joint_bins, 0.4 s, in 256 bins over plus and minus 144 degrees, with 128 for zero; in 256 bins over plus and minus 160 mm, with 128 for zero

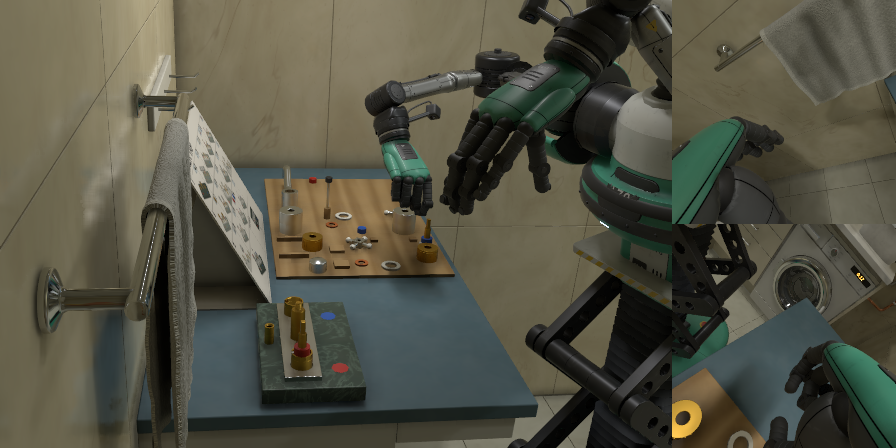R joints 104 107 -97 126 122 -77 -76, 307 -329 130, 1 0 -100, 1 100 0, 15, tips 18 26 106, 18 67 107, 6 44 74, -10 40 66, -21 39 59. L joints 99 40 -46 93 62 -108 37, 561 206 403, 0 0 -100, -100 0 0, 96, tips 15 12 123, 21 -106 124, 4 -106 125, -13 -107 122, -28 -104 102. Torso joints 212. Base. Camera 1053 780 669, -43 -81 -39, -89 45 5

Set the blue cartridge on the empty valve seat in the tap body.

127 140 128 128 128 119 115 39 128 128 128 128 128 128 128 128 128 128 128 128 128 128 128 128 128 128 128 128 128 128 255 128 128 128 128 128 128 128 128 128 128 128 128 128 128 128 128 128 128 128
